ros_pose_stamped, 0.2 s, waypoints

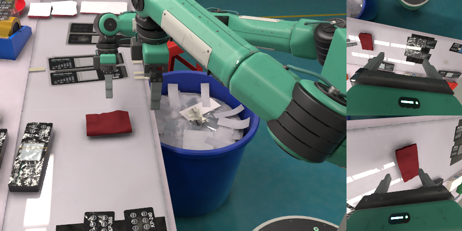R 699 -392 841, 1 47 -88, 1 88 47, 78. L 616 -28 1121, 0 0 -100, 0 100 0, 110. Camera 725 739 1679, -16 -76 -63, -99 15 7
right_pose: {position: {x: 0.6990, y: -0.3918, z: 0.8407}, orientation: {x: 0.007, y: 0.970, z: 0.242, w: 0.004}}
right_gripper: {position: 0.0782}
left_pose: {position: {x: 0.6162, y: -0.0278, z: 1.1205}, orientation: {x: 0.000, y: -1.000, z: -0.001, w: 0.001}}
left_gripper: {position: 0.1100}

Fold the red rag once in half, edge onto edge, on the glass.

right_pose: {position: {x: 0.6989, y: -0.3812, z: 0.8728}, orientation: {x: 0.007, y: 0.985, z: 0.174, w: 0.003}}
right_gripper: {position: 0.0857}
left_pose: {position: {x: 0.6162, y: -0.0276, z: 1.1207}, orientation: {x: 0.000, y: -1.000, z: 0.000, w: 0.001}}
